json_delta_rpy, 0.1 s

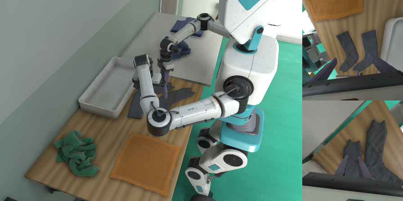R 458 -117 839, 0 0 -100, -71 70 0, 36. L 431 130 949, -10 -31 -95, 99 6 -13, 128. Base. Camera 108 966 1788, 26 -66 -70, -92 -40 3

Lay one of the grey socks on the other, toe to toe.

{"left": {"position": {"x": 5.3, "y": -1.5, "z": -6.5}, "rotation": {"roll": 2.9, "pitch": -0.4, "yaw": 1.3}}}
